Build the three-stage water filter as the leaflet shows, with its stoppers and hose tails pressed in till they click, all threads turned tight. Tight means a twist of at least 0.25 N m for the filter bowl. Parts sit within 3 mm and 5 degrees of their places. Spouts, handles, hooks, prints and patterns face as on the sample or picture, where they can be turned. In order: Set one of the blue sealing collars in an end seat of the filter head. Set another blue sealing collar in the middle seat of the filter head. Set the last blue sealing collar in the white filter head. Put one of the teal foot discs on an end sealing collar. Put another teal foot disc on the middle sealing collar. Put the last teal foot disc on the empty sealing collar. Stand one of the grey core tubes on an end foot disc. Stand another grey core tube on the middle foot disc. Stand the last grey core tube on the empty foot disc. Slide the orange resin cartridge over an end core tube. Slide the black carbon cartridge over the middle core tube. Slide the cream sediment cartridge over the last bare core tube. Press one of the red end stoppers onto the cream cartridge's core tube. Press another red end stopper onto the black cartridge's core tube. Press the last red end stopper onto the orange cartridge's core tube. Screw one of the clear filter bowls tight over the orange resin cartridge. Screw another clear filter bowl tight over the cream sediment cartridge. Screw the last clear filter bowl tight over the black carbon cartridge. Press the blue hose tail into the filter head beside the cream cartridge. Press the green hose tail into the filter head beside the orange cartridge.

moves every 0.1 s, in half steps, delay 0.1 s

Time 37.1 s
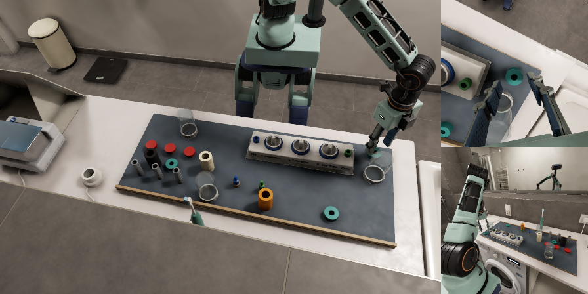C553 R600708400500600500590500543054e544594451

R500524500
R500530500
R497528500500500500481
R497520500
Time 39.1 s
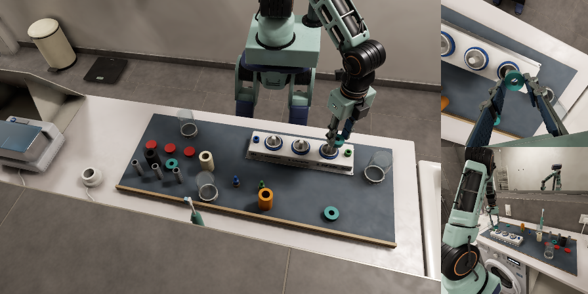C553 R564694398500600500591499542039e524582464

hold
hold
hold
R499504498
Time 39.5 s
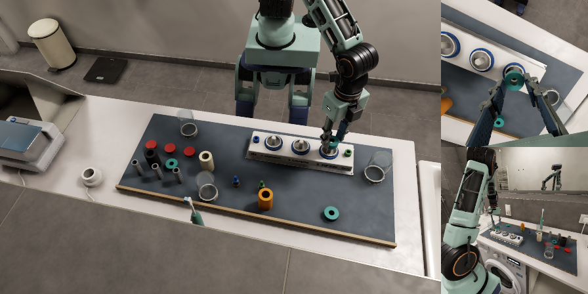C553 R563695398500600500591500542039e524582464

R500508497
R502512499
R500516500
R500526500
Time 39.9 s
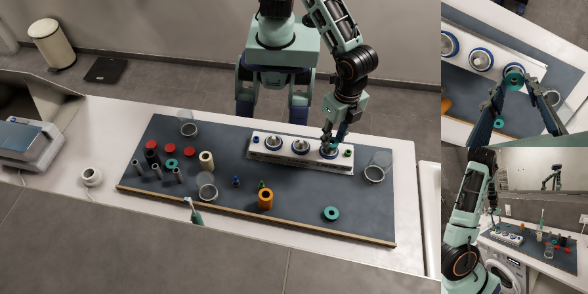C553 R563696398500600500591500542039e524582463

R500536500
R500538500
R500530500
R500516500
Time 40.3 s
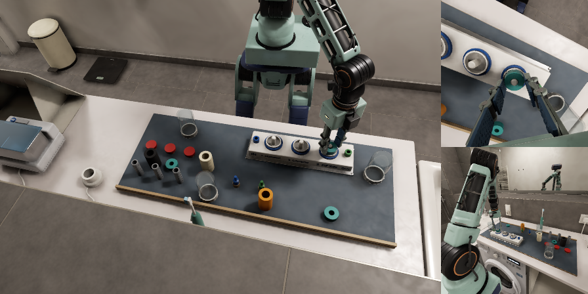C553 R563704398500600501591500542039e524585459

hold
hold
R500504500500500500510
hold
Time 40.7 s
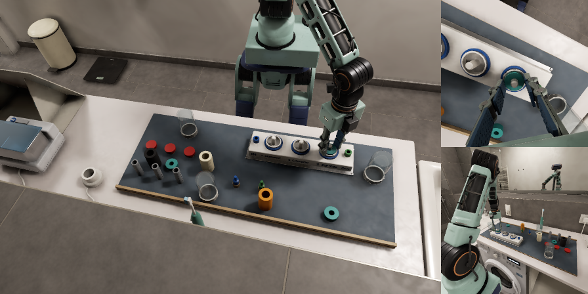C553 R563705398500600500591500543039e524585459

hold
hold
R502492499
R500474497500502500500
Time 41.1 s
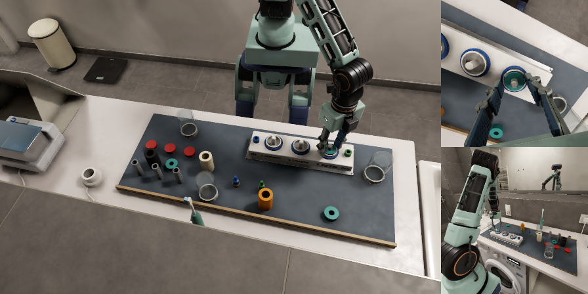C553 R563705398500600500591500543049e524585459

R498460477498506501505
R493460444498512501500
R490478416500516500500
R490500402502518499500
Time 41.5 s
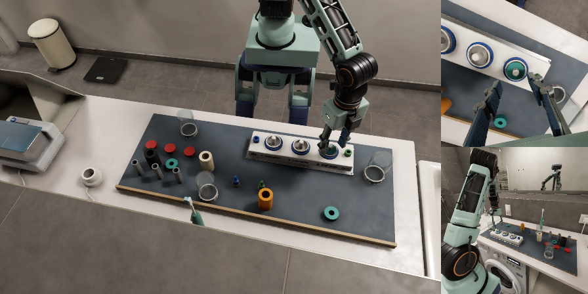C553 R562697389500600500593501537054e525587456

R488516396500520500500
R487524394498522501500
R488528396497522500500
R488532399497520500500
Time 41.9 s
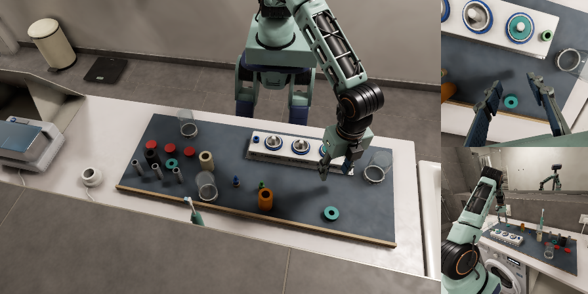C553 R559700369500600501597500524054e527599445

R491534414497516500500
R495532440498510501500
R497522468
R498510487
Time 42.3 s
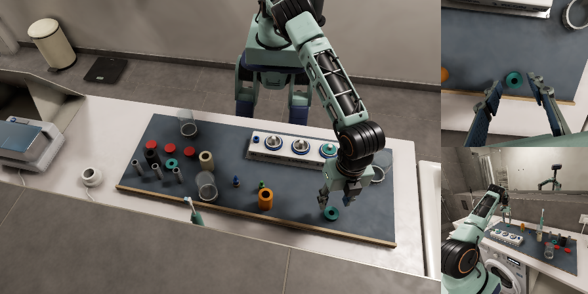C553 R557708351500600501599500511054e533621432

R498502497
hold
hold
R502512499
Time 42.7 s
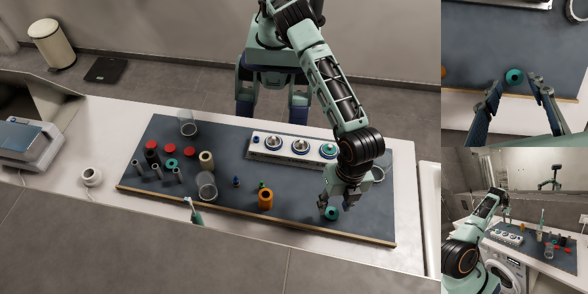C553 R557708350500600500599500512054e533621432

R502524499
R500530500
R500526500499500498481
R500518500
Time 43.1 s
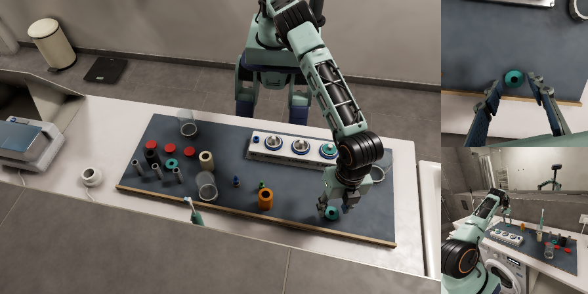C553 R557713350500600500599500512054e533622431

R500508500
R500504500
hold
hold
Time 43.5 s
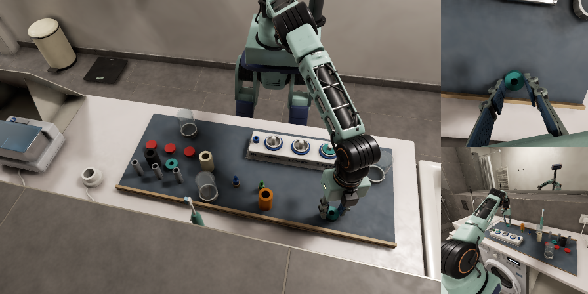C553 R557715350500600500599500511039e533623431

R500502500500500500494
hold
hold
R498486504e491490504
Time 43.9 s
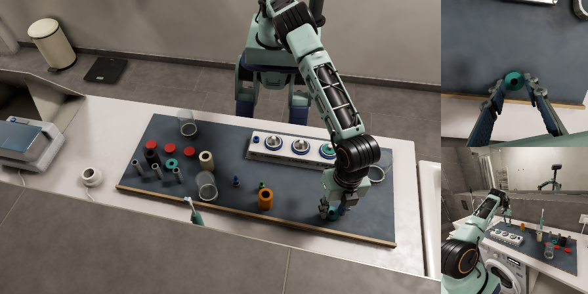C553 R557715350500600500599500511039e533623431

R496468515e485470510
R487454541500502500500e473436528
R481452567
R475456583
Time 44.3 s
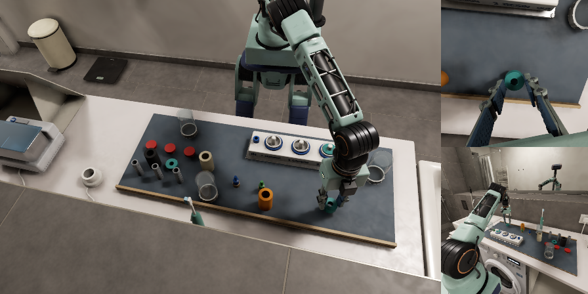C553 R555707358500600499599500511039e527610438

R474460589
R475466590
R474466592
R474466592503502500500
